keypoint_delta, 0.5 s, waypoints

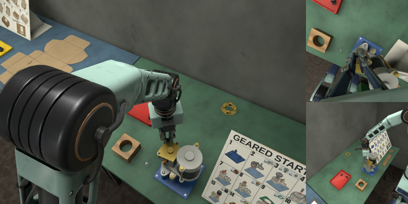R -16 695 373, -1 100 0, 99 1 15, 10. Base. Camera 1719, -8 79 61, 100 10 0

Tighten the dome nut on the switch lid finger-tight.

R499502501519500524485499472 B500500500
